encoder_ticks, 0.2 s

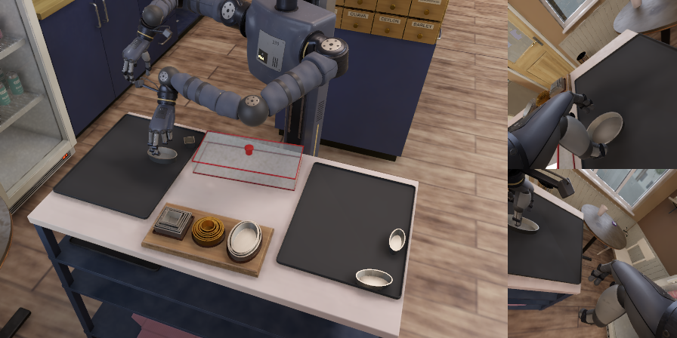R joints 29 85 -21 129 68 -70 41, 450 -345 150, 0 0 -100, 100 5 0, 54, tips 15 12 125, 24 81 126, 6 81 126, -10 41 66, -21 40 59. L joints 78 -1 -84 77 41 -105 104, 574 -56 69, 0 1 -100, -84 -54 0, 69, tips 15 -5 125, 24 -89 126, 6 -89 125, -10 -40 66, -22 -39 60. Torso joints 637. Base. Camera 1177 993 1039, -52 -52 -68, -72 69 2
2383,3018,1806,3518,2826,1252,2515,54,15,12,125,24,81,126,6,81,126,-10,41,66,-21,40,59,2931,2032,1097,2927,2509,850,3233,69,15,-5,125,24,-89,126,6,-89,125,-10,-40,66,-22,-39,60,637,0,0,2048

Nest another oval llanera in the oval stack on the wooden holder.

2383,3018,1806,3518,2827,1253,2514,55,15,12,125,24,82,126,6,81,126,-10,41,66,-22,40,60,2927,2034,1095,2927,2506,854,3233,69,15,-5,125,24,-89,126,7,-90,125,-10,-40,66,-21,-38,59,637,0,0,2048
